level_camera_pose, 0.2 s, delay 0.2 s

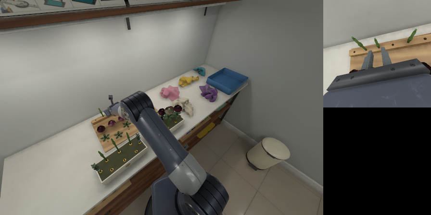R -385 663 601, -52 65 55, 72 0 69, 25. Base. Camera 774, 0 72 69, 100 0 0
R404666400448565555572500569025 B500500500

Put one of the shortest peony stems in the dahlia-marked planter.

R403666401447565555572500569025
